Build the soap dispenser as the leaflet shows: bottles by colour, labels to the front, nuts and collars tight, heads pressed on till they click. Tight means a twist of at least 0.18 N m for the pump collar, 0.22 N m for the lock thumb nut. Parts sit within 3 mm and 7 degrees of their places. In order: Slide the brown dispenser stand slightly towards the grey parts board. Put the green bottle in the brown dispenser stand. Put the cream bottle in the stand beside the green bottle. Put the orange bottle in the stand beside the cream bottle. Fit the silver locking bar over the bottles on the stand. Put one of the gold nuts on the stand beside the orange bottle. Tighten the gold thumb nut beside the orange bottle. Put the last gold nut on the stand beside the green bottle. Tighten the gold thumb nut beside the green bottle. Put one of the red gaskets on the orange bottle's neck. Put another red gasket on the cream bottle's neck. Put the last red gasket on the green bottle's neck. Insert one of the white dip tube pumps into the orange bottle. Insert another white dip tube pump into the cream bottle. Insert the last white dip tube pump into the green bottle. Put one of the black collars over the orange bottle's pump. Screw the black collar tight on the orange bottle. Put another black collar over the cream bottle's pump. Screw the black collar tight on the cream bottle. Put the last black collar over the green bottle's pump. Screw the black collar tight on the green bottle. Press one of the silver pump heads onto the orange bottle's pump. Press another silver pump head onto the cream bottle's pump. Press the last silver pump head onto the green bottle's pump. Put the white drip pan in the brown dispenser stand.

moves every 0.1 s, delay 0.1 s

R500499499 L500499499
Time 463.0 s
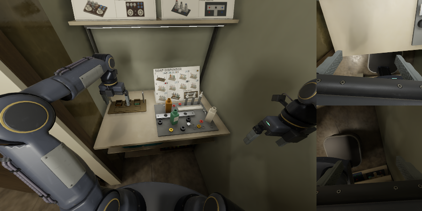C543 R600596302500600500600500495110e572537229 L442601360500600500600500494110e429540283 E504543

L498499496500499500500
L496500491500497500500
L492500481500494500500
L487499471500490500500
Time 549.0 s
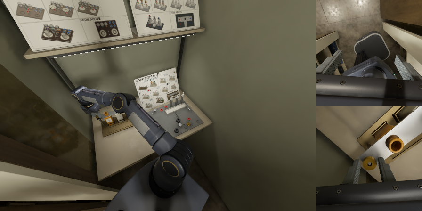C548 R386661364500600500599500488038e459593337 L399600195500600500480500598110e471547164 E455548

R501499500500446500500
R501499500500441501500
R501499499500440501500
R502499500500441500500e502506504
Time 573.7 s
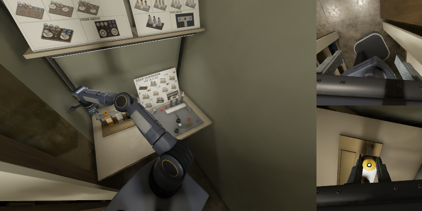C548 R386662364500600500449500586027e460596339 L399600195500600500480500598110e471547164 E455548

R502499499500557499500e499500499
R502499499500557500500
R502499499500557500500
R502499499500556500500
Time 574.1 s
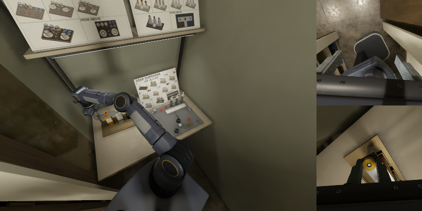C548 R386662364500600500517500598027e460595339 L399600195500600500480500598110e471547164 E455548

R501499499500556499500
R501499499500557499500
R501499499500557500500
R501499499500556500500e502499499
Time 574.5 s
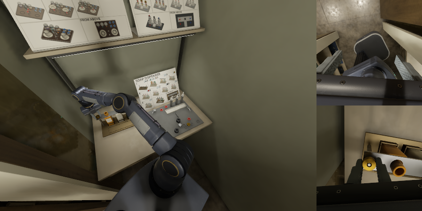C548 R386662364500600500582500557027e459594338 L399600195500600500480500598110e471547164 E455548

R501499499500550500500
R501499499500541500515
R501499499500525500511
hold
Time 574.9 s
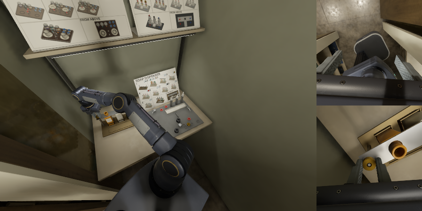C548 R386662364500600500600500493027e459593337 L399600195500600500480500598110e471547164 E455548

R501499499500502500500
hold
hold
R502500500500497500500
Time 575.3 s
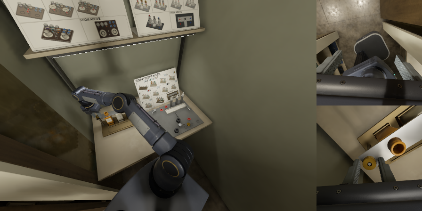C548 R386662364500600500600500491038e459593337 L399600195500600500480500598110e471547164 E455548

R502500500500484500500
R501499500500469500500
R501499500500455500500
R501499500500448500500
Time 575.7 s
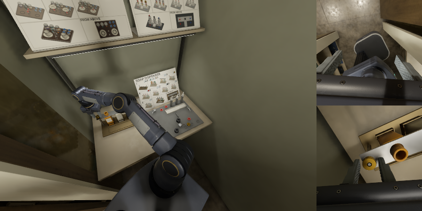C548 R386662364500600500596500529038e459594337 L399600195500600500480500598110e471547164 E455548

R501499500500444501500
R501499499500443501500e502504505
R502499500500444500500
R502500500500443500500
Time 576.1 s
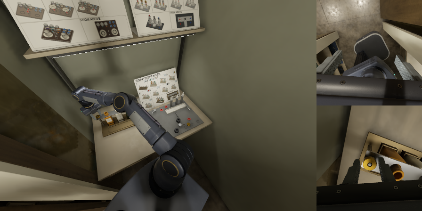C548 R386662364500600500555500584038e460594338 L399600195500600500480500598110e471547164 E455548

R501499500500444500500
R501499499500444500500
R501499499500444500500
R502499500500442501500
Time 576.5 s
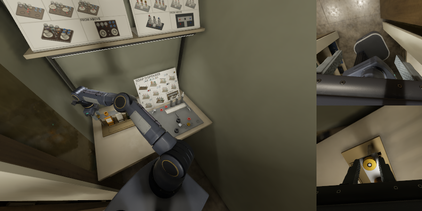C548 R386662364500600500478500598038e460596339 L399600195500600500480500598110e471547164 E455548

R501499500499443501500
R501499500500444500500e500507502
R501500499500443500500
R501500500500443500500
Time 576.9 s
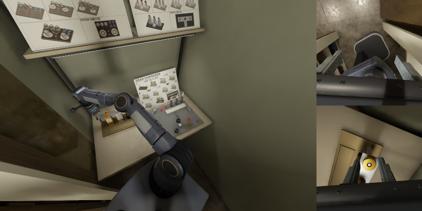C548 R386662364500600500410500543038e460597340 L399600195500600500480500598110e471547164 E455548

R502499500500444501500
R501499500500445501500
R502499500500449501500
R501500499500459500463
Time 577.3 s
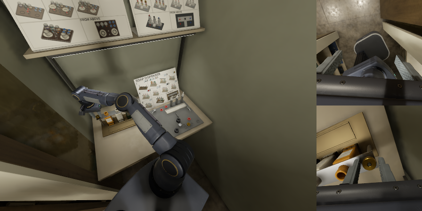C548 R386662364500600500403500476038e461597340 L399600195500600500480500598110e471547164 E455548

R501499500500475500500
hold
hold
hold
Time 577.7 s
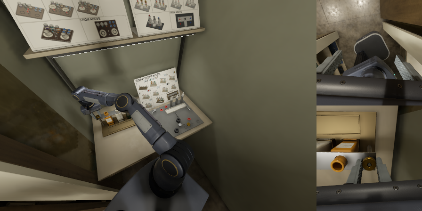C548 R386662364501600500414500448027e461598340 L399600195500600500480500598110e471547164 E455548

hold
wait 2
R501499499500515500500
R501499499500532500500
R501499499500546500500e500500500
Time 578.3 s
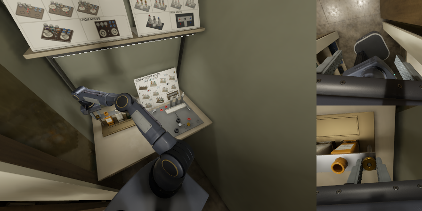C548 R386662364500600500408500461027e460598340 L399600195500600500480500598110e471547164 E455548

R501499500500552500500
R501499500500555500500
R501499500501557500500
R501499499501556499500
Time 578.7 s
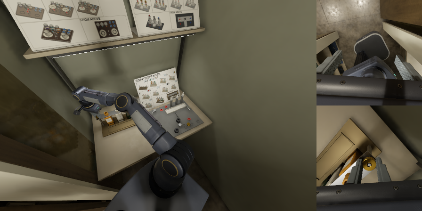C548 R386662364500600500406500533027e461597340 L399600195500600500480500598110e471547164 E455548

R501499499500556499500e499501498
R501499499500557500500
R501499499500558500500
R501499499500558500500
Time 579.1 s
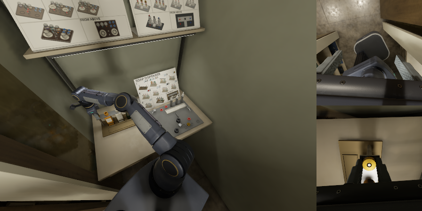C548 R386662364500600500457500590027e460596340 L399600195500600500480500598110e471547164 E455548

R501499499500557500500
R501499499500556500500
R501499499500556500500
R501499499500557500500e499501500
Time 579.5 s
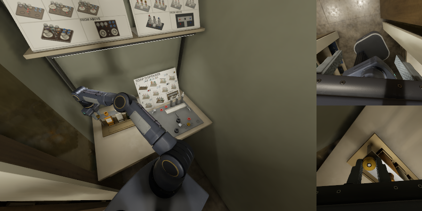C548 R386662364500600500536500593027e460595339 L399600195500600500480500598110e471547164 E455548

R501499499500556500500
R501499499500558500500
R501499499500557500500
R501499499500552500500
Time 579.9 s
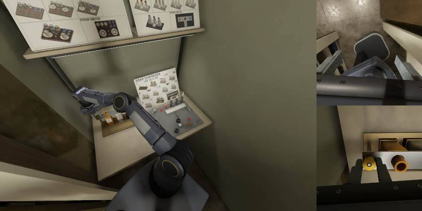C548 R386662364500600500592500540028e460594338 L399600195500600500480500598110e471547164 E455548

R501499500500542500500
R501499500500526500500
hold
hold
